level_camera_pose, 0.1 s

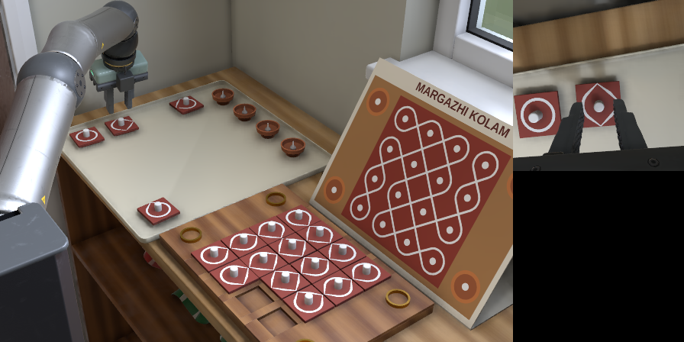R -299 785 1418, -13 96 24, 87 -1 50, 31. Camera 851, 0 56 83, 100 0 0
R425696605487596524587499550031

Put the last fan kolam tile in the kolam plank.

R426702604487596524587500549031
